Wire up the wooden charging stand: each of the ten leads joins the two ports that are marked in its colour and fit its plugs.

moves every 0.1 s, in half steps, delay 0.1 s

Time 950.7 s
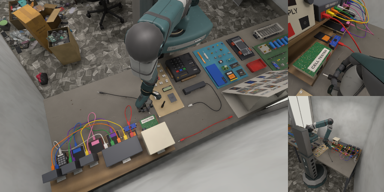C568 R514713314543588478413533463001t519534608i519553609m507546562e505574317

Rm500499501
R502500499
hold
hold
hold
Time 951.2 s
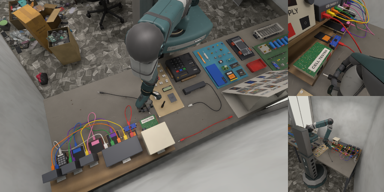C568 R514713314543588478413533463001t519533607i519553609m507545562e505574317

hold
R499502496500504497500
R500502490501508494500
R502500489502508493500
R501500492504508495500
R501500494500504497500
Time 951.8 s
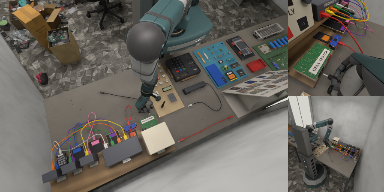C568 R514714312545586477413537467001t519533607i519553609m507545562e506573317

R499500496
R500500497
hold
hold
hold
R500500500498500501500
